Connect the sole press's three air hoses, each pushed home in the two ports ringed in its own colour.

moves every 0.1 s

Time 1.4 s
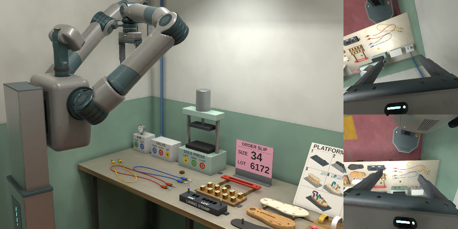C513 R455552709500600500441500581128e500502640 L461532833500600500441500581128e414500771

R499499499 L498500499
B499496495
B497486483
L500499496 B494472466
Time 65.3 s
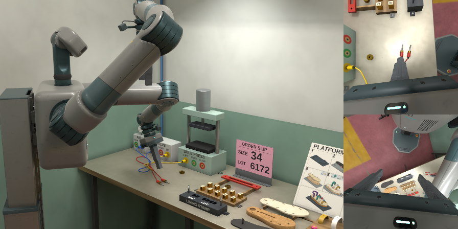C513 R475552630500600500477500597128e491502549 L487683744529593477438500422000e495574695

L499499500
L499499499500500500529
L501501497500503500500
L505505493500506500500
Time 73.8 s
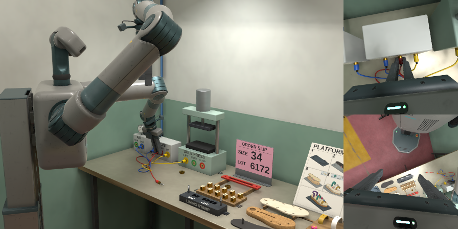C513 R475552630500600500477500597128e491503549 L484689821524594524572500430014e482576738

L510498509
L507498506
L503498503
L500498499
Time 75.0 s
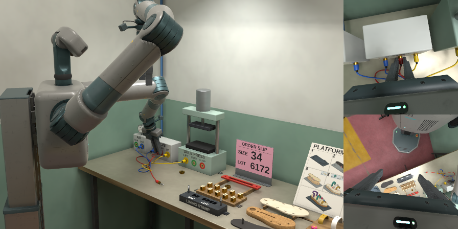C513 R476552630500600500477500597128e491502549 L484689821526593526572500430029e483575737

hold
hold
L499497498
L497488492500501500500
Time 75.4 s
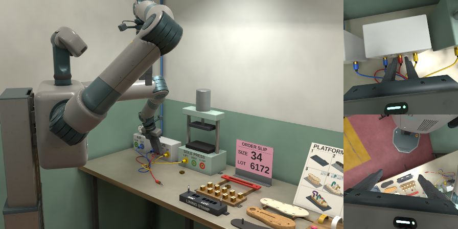C513 R475552630500600500477500597128e491502549 L484689820526593526572499430029e482575737

L495477484500503500500e504480491
L494471474500509500500e506473485
L494472467500516500500
L494478463500522500500
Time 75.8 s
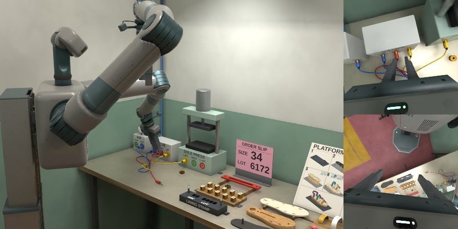C513 R475552630500600500477500597128e491502549 L483681813529593524564500423029e484568733

L496483462500525500500
L497487461500526500500
L498490459500526500500
L499492457500526500500
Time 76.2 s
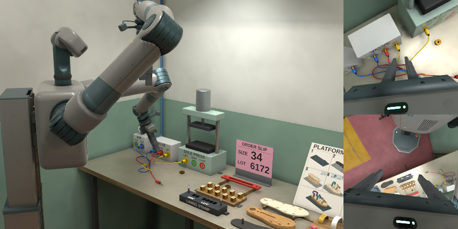C513 R476552630500600500477500597128e491503549 L482677801534593515541500409029e486565729

L499493455500526500500
L499494455500526500500
L500495454500527500500
L500497453499527500500
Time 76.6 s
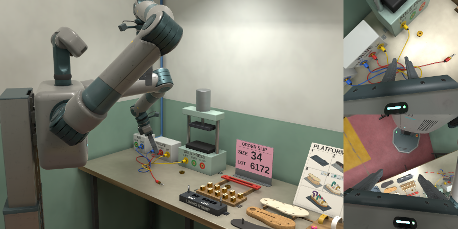C513 R475552630500600500477500597128e491502549 L482676788537593506514501401029e488564723

L501498452499527500500
L501500452499526500500
L501501451500526500500
L501502451500526500500e507502477
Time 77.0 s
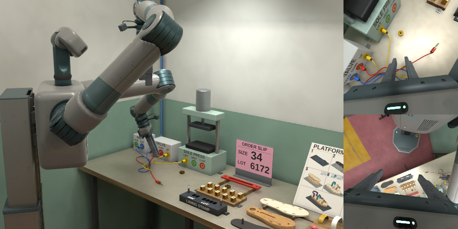C513 R476552630500600500477500597128e491502549 L482676773537593495486501401029e490564716

L501503451500526500500
L502503452499526500500
L502505452499526500500
L502506453499527500500
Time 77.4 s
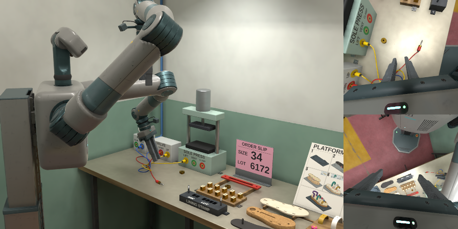C513 R476552630500600500477500597128e491503549 L483678758534593485459500409029e492565709

L502508454499527500500
L503509455499527500500
L502511457500526500500
L502514459500525500500
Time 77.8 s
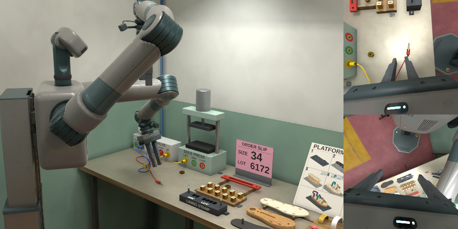C513 R476552630500600500477500597128e491503549 L484681745528593476435500424029e494568700

L502517462500523500500
L502520468499518500500
L501522475499512500500
L500518484
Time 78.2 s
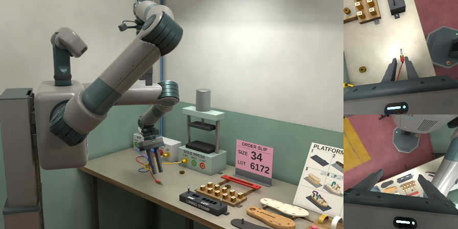C513 R476552630500600500477500597128e491503549 L485687735523593471422500437029e495574692

L500511492
L500505497
hold
hold
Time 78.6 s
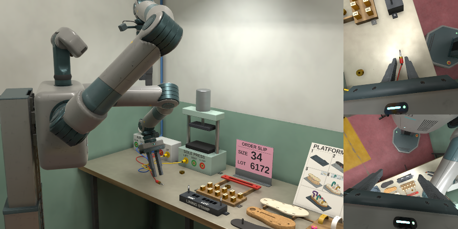C513 R476552630500600500477500597128e491503549 L485689734523593470421500438029e495576691

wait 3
L499500500
hold
hold
L498509500
L498518500501499499500
L498524500
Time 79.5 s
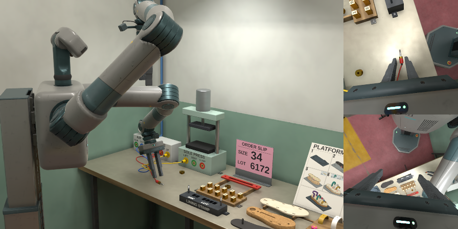C513 R476552630500600500477500597128e491503549 L485691734523593470421500438029e495578691

L498524500
L498517501500500500500
L499510500
L499504500
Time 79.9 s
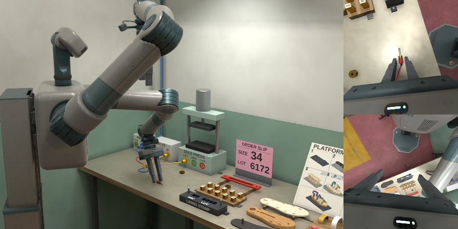C513 R476552630500600500477500597128e491503549 L485698734524593471422500438029e495583692

hold
hold
L499499500500500500471
hold
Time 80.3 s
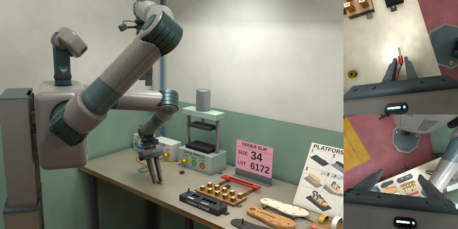C513 R476552630500600500477500597128e491503549 L485698734523593471422500438015e495583693

hold
hold
L499493500
L500482500e501484498
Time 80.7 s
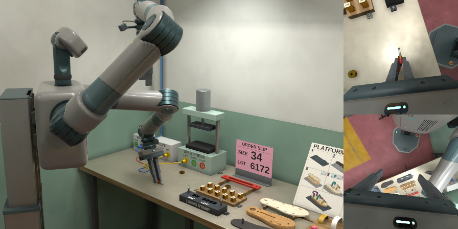C513 R476552630500600500477500597128e491503549 L485698734523593471422500438014e495583693

L502471500500496500500
L504463500500489500500
L507462500500482500500
L509465501500477500500
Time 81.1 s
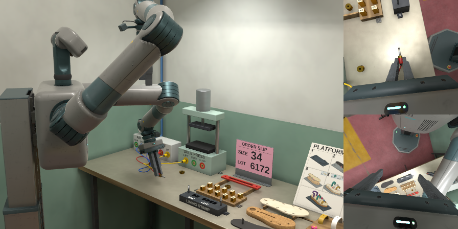C513 R476552630500600500477500597128e491503549 L486687734527593474430500429014e495574691

L512471502500475500500
L515476503500474500500
L518481504500473499500
L520484505500473499500
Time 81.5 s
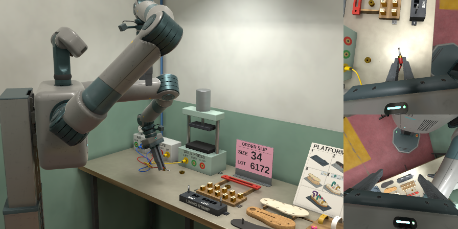C513 R476552630500600500477500597128e491503549 L491680735533593482452500412014e495566687

L523487506500473499500
L524490508500473499500
L526492509500473499500e497484489
L527495509500473499500
